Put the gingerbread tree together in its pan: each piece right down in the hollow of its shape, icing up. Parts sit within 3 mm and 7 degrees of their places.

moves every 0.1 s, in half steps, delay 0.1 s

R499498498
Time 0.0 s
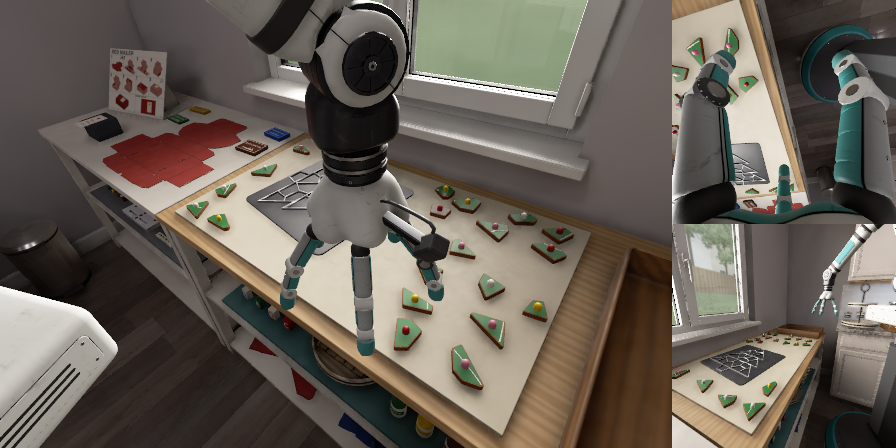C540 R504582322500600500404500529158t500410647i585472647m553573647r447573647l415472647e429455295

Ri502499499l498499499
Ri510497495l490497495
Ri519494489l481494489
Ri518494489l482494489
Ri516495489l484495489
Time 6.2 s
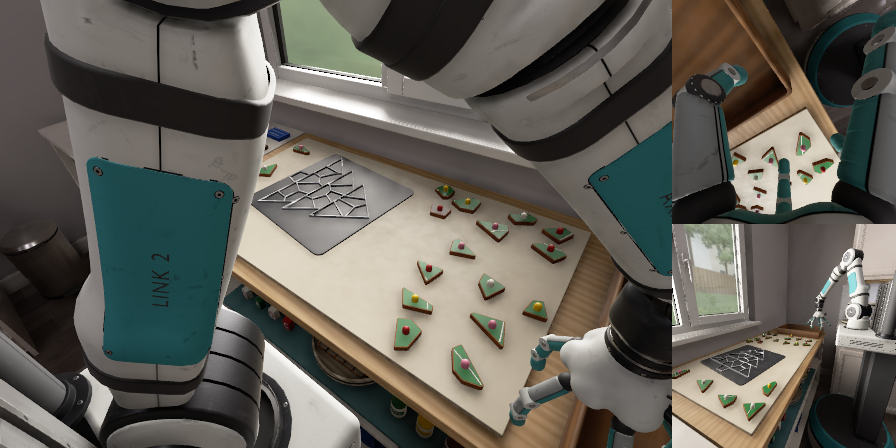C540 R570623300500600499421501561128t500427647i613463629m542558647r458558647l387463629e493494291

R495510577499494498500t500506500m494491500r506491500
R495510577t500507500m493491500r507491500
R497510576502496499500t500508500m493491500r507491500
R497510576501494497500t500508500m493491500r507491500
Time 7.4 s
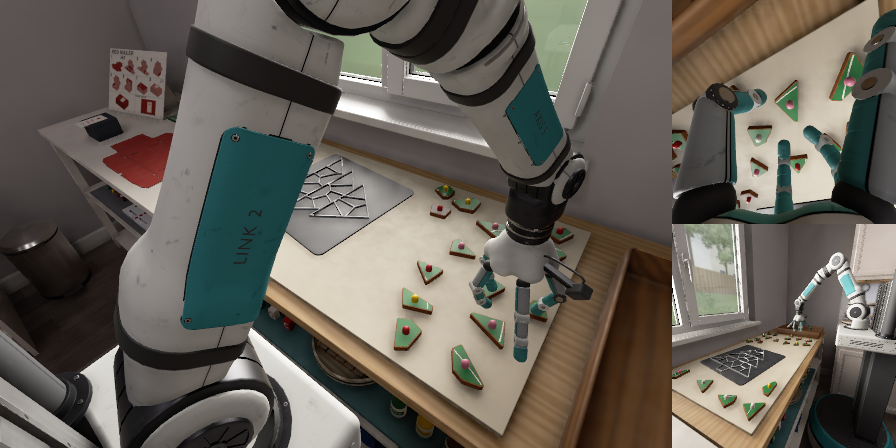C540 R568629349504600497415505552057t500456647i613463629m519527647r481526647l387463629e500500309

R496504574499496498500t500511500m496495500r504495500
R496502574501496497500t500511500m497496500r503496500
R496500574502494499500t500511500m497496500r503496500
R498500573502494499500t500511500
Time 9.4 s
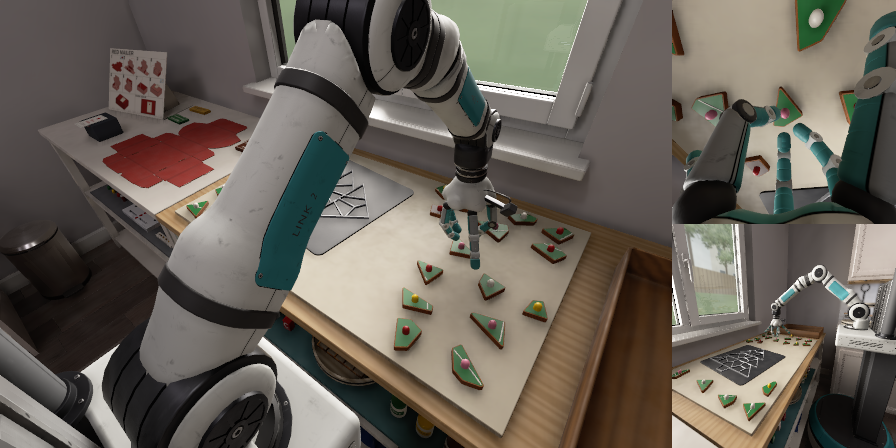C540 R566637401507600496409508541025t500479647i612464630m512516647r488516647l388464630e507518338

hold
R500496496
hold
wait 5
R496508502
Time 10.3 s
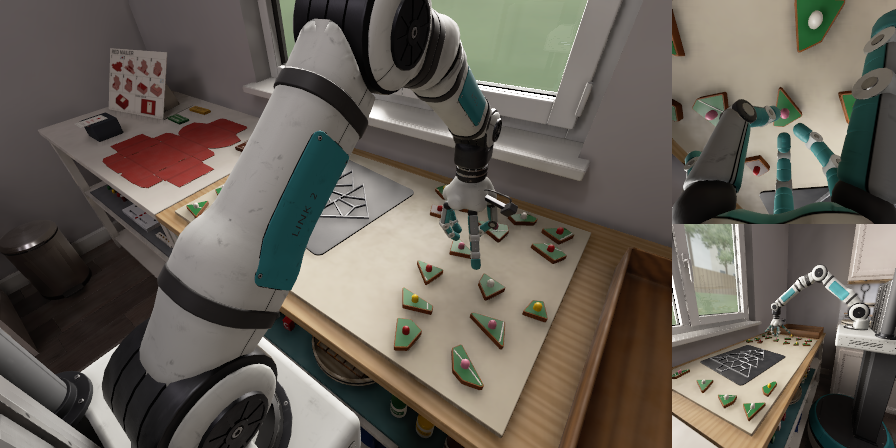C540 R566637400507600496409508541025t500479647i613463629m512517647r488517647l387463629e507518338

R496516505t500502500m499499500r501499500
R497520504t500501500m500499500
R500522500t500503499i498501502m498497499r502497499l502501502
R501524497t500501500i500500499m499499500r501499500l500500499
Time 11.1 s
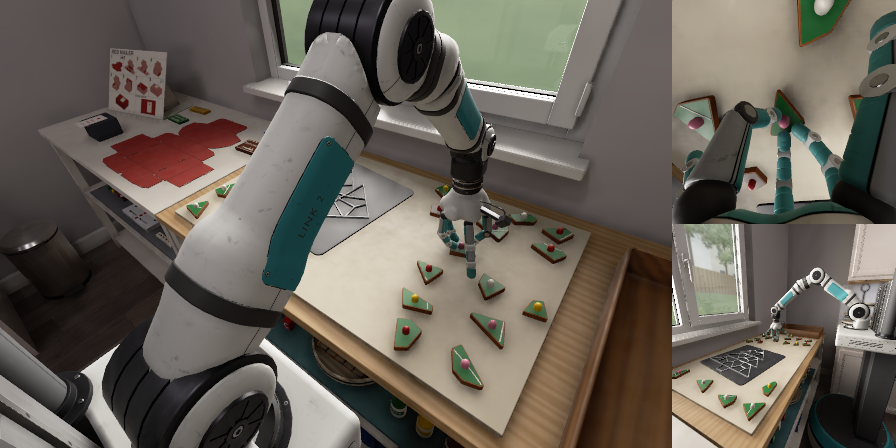C540 R566646401507600496409508541018t500483646i611464630m510514646r490514646l389464630e509522341

R501508497i499500501l501500501
Ri496501504l504501504
Ri494502505l506502505
Ri494502505l506502505
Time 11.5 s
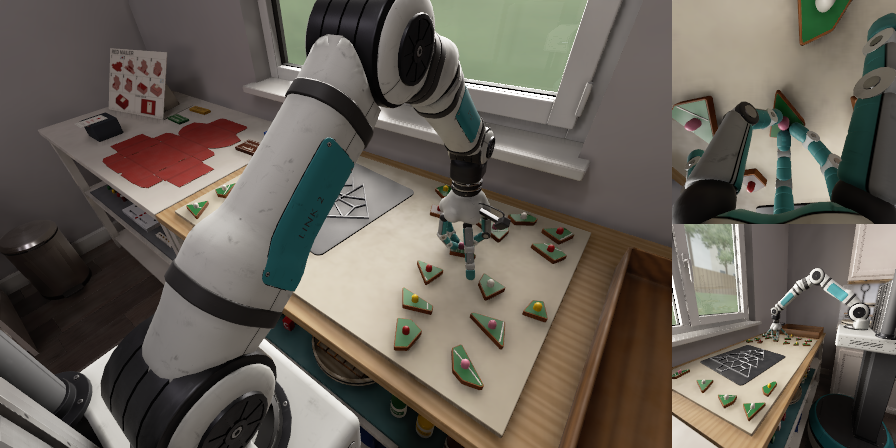C540 R566646402507600497409508541015t500483646i610464631m509512645r491512645l390464631e509523341

hold
Ri496501503l504501503
Ri497501502l504501502
R500504496m500501501l503501502
R500498496t500501500i501500499m501502501r499501501l498500499
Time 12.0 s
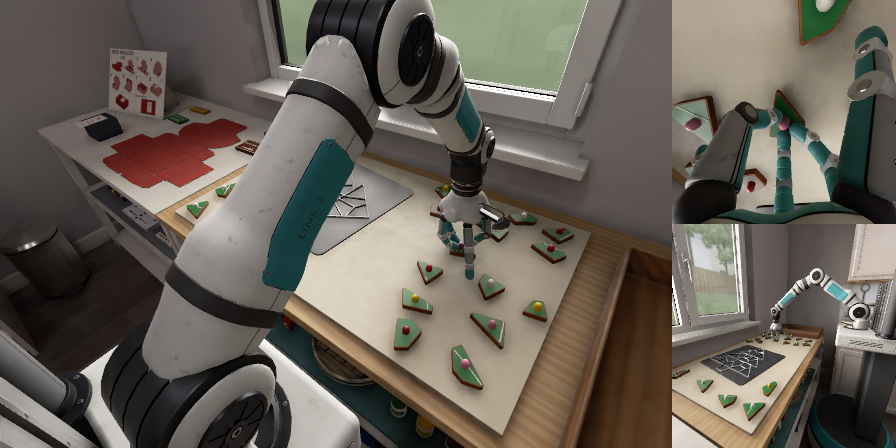C540 R566646402507600497409508541014t500483645i602467638m509512645r491512645l398467638e509523341

R500492496t500498501i510497492m501502502r499502502l489497491
R500492496t500501500i509497493m501501501r499501501l491497493
Rt500502499i503499498m499500500l498499498
R499498498i496501503m499499499r501499499l504501503
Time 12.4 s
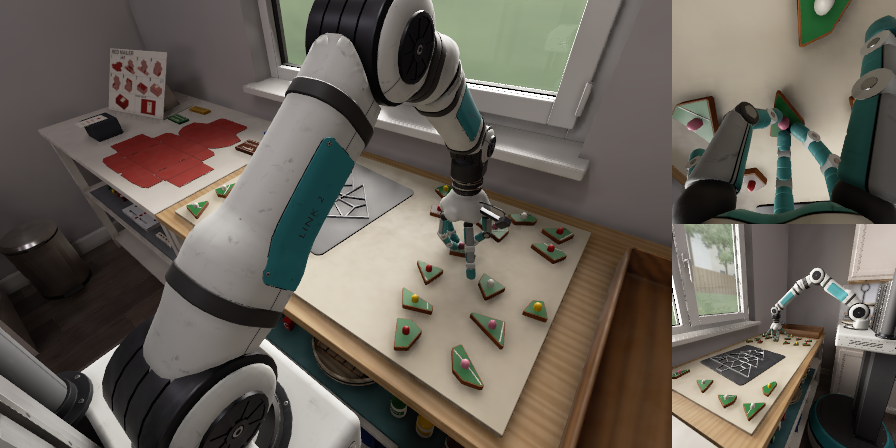C540 R566645401507600496409508541016t500484646i611464631m510513646r491513646l389464631e509522341

R499502498t500501501i502499498m499499501r501499501l498499498
R501504497t500502502m498498501r502498501
R501502497t500497501m498497501r502497501
Rm498496500r502496500
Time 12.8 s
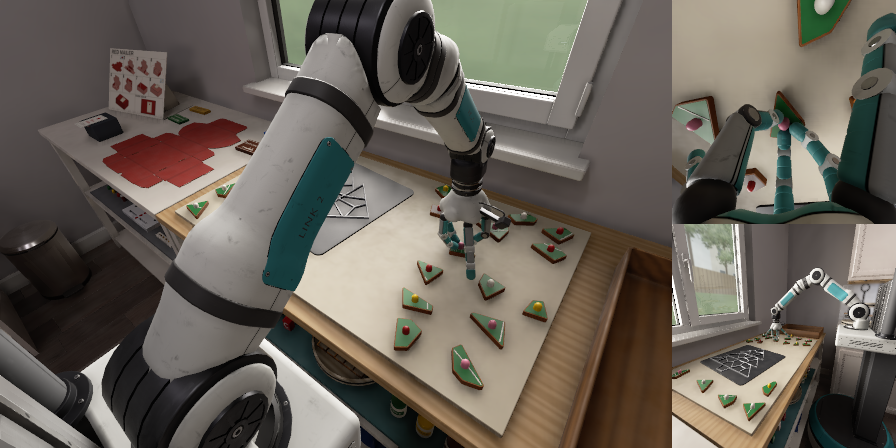C540 R566646401507600496409508541013t500485647i611464630m508512646r492512646l389464630e509522341

R501504497m497496500r500499500
Rt500505499i499500501m499499499r501499499l501500501
Ri496501503m499500499l505502504
R501498497i496502504r502500499l506502505
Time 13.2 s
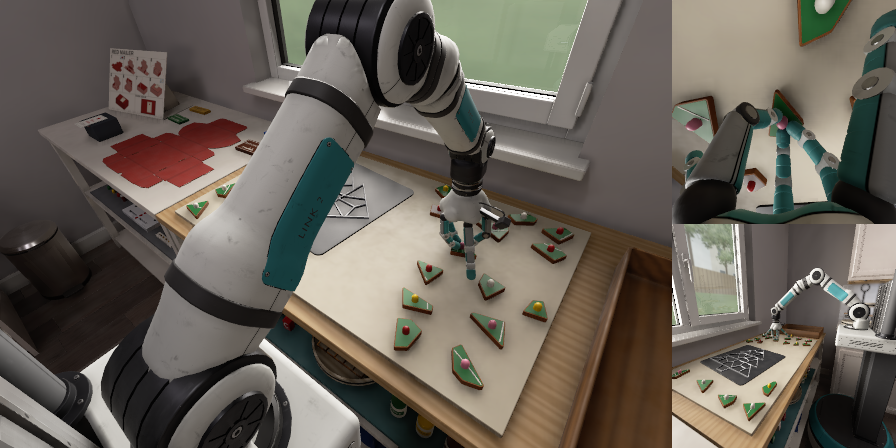C540 R566646401507600496409508541010t500484647i612463630m507508646r492509646l388463630e509522341

R498494496i496502504r501499499l506502505
R493484499502502499500i495502504m498498499l505502504
R483474507502506499500i498501502m498498498l505502504
R460468518500518500500
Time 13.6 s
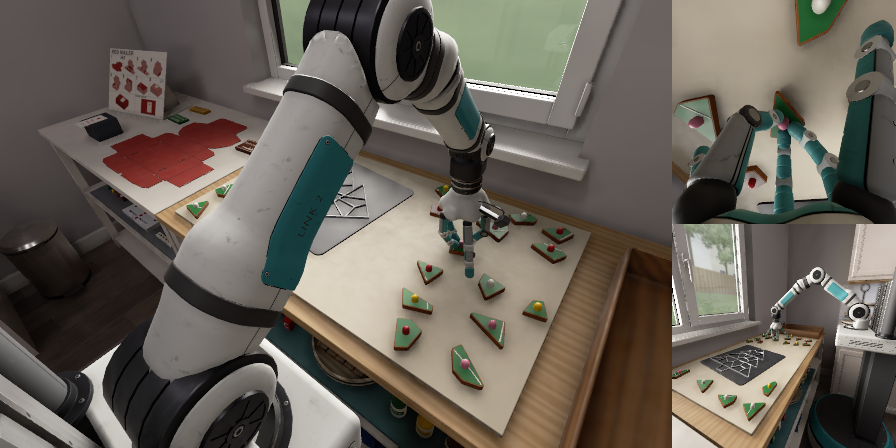C540 R564643402507600497410508543010t500485647i606466635m507510646r492510646l396466636e507520340

R438466532500530500500i499500501r502498498
R413468545500542500500i499500500r502498499
R397474553501550502500
R392478556501552502500
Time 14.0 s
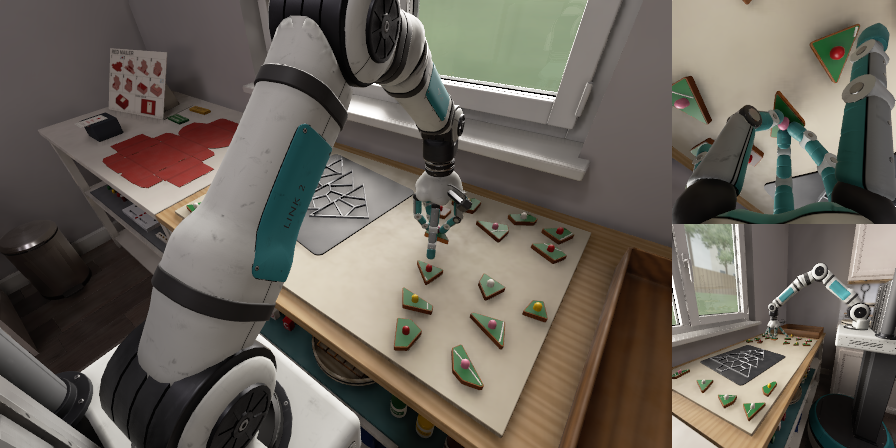C540 R546637412506600495427508568010t500485647i604466637m507510646r493510646l398467638e498517343

R392484556501554502500
R390488557501554502500
R390492557500554500500
R390494557500554500500
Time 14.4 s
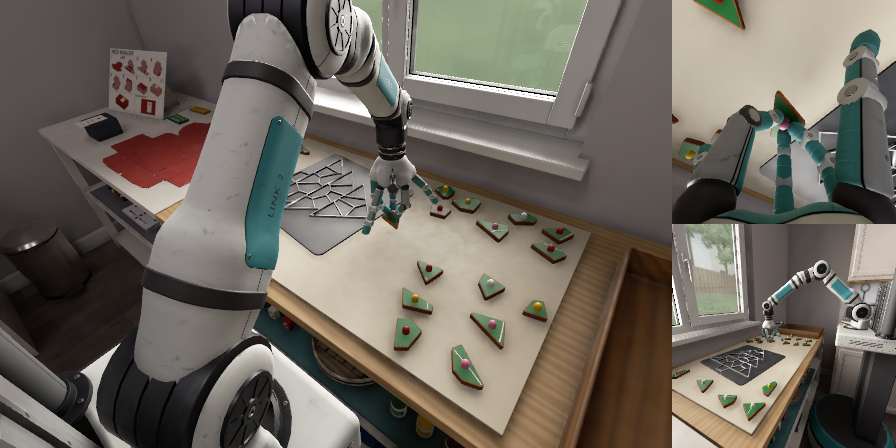C540 R525634423504600493455508589010t500485647i602467639m507510646r493510646l398467638e491517347

R390498557501554502500
R392498556501554502500
R392498556501554502500
R390496557501554502500
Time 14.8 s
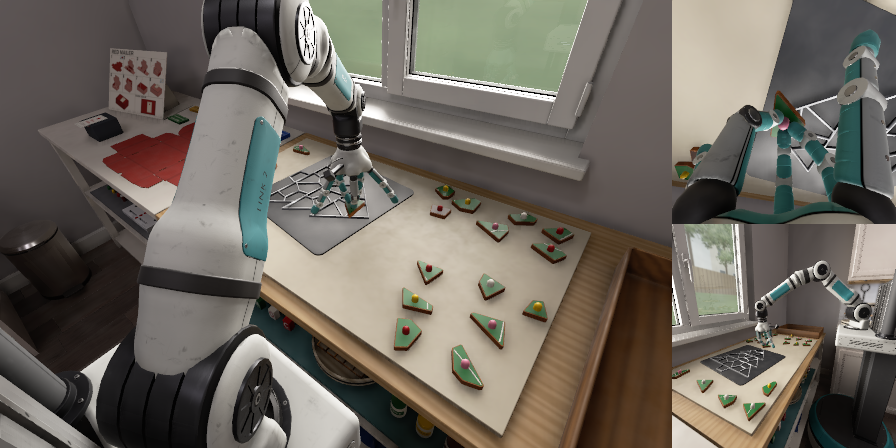C540 R501634436501600492495508600010t500485647i602467639m507510646r493510646l398467638e481521354

R390498557501556502500
R392498556501554502500
R392498556501554502500
R392498556503554501500t500503498m498499499r503498498
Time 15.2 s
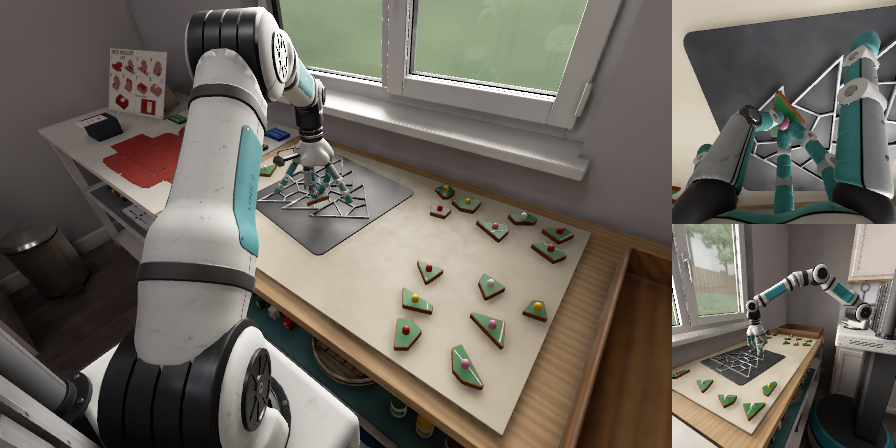C540 R476634449497600492535508593010t500485647i602467639m507510646r493510646l398467638e472528361

R393498554502552499500
R403500548500548500500
R418508542501542502500
R440514531503530501500
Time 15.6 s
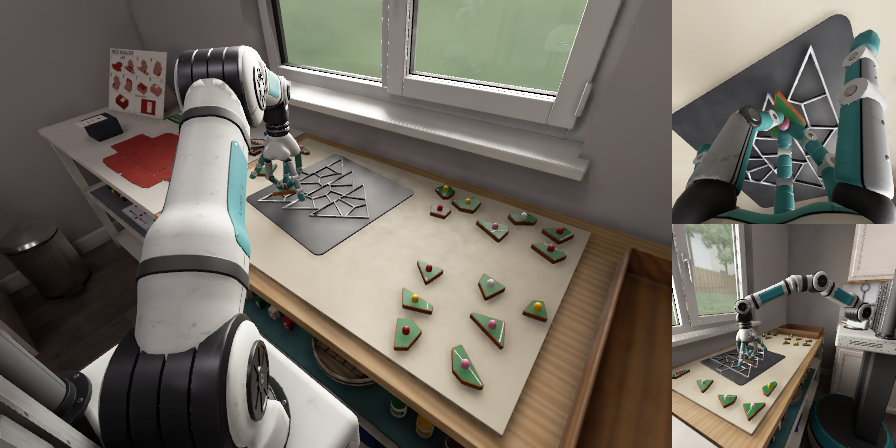C540 R454635461495600494567508573010t500486646i602467639m507510646r493510646l398467638e462539367

R456516520503520501500
R476514510501512502500
R488510504501506502500
R496504500
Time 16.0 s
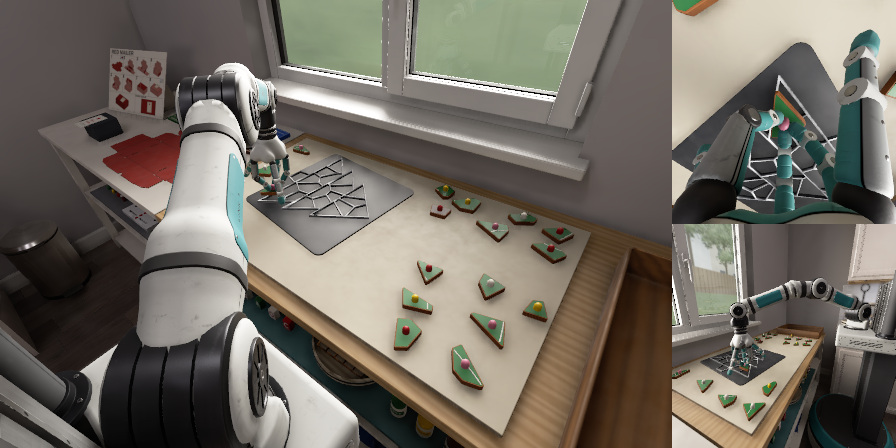C540 R445639466494600495577508563010t500486646i602467639m507510646r493510646l398467638e458548371

hold
hold
hold
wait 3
R503504496500506500500
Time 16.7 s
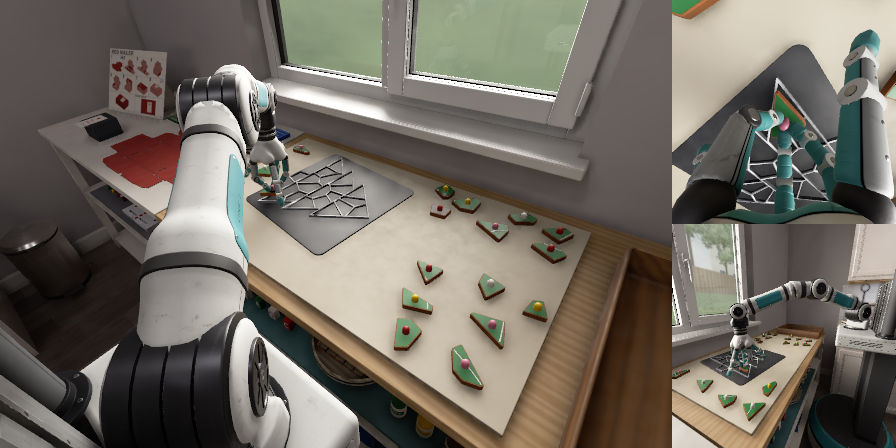C540 R445639466494600495577508563010t500486646i602467639m507510646r493510646l398467638e457548371

R504510498498512501500
R502512499
R501510497
R500508496
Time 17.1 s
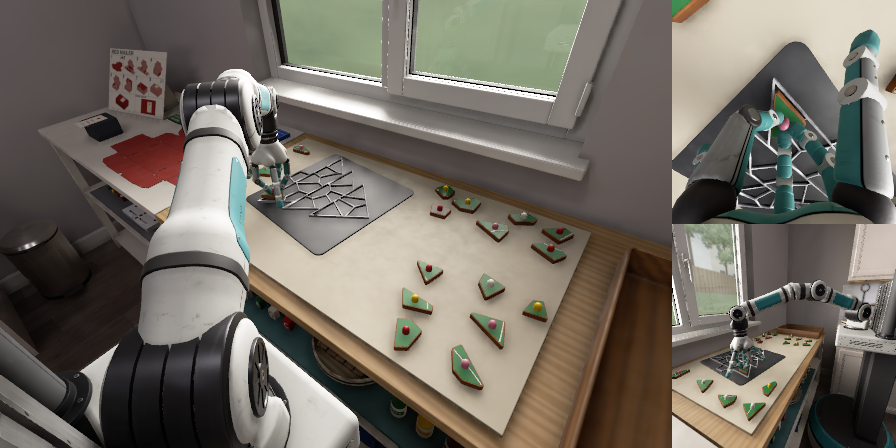C540 R445642466493600494580509559010t500486646i602467639m507510646r493510646l398467638e458550372

R500506496
R501506497
R501506497
R500506496m498500500r502499499
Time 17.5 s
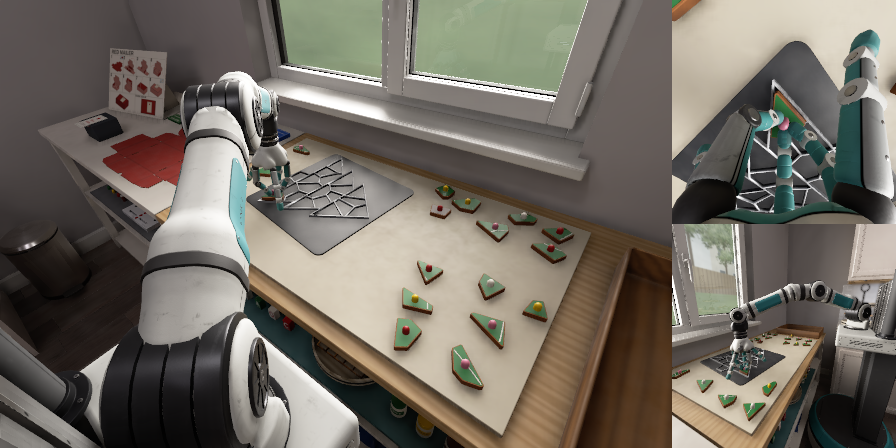C540 R445644466493600495580509559010t500485646i602467639m507510646r493510646l398467638e458551372

R501504497
Rm497499499
Rm498500500
hold
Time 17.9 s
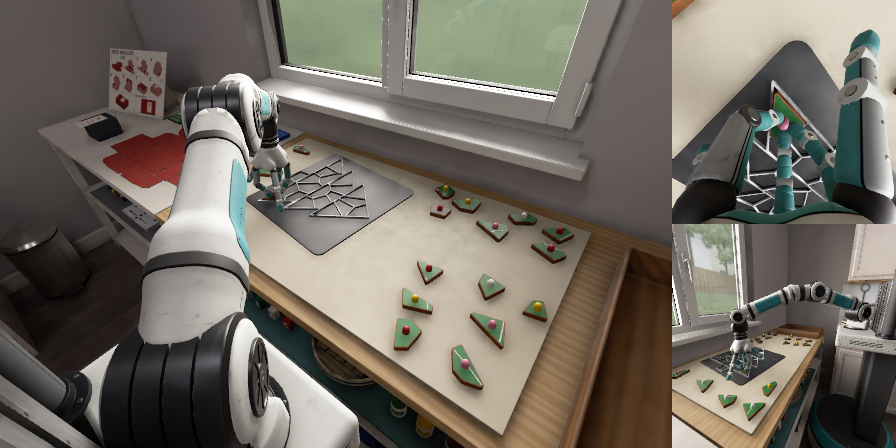C540 R445645466493600495580509559010t500485646i602467639m507510646r493511646l398467638e458551372

hold
Rt500501499i503499498m499500499r501499499
R500496496t500501500i501500500m500500499r501500500
Rt500499500m500501500r500501500
Rm500501500r499501500
Rt500499500i499500501m501501500r499501500
Rt500498500i500500501m501501500r499501500
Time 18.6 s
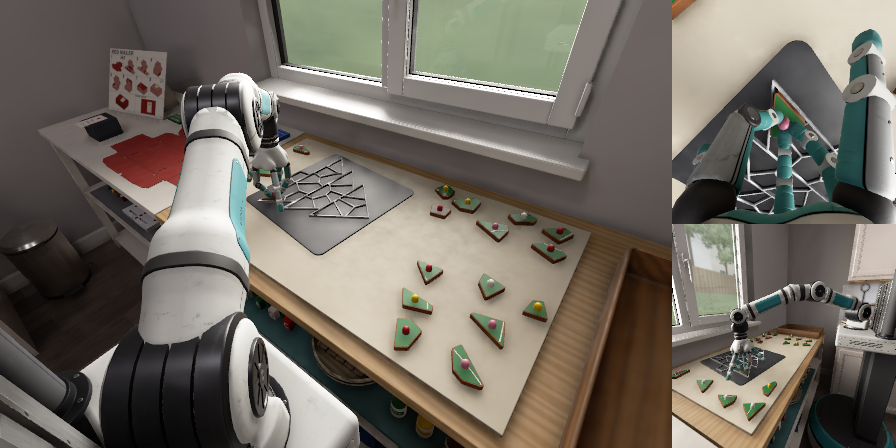C540 R445644466493600495580509559013t500484646i602467638m508511646r493511646l398467638e458551372

R499494498t500496500m503504500r497504500
R499490498i504498497m503504500r497504500l496499497
R501484497i506498495r497504500l493497494
R502478495i505498496m502502501l492497493
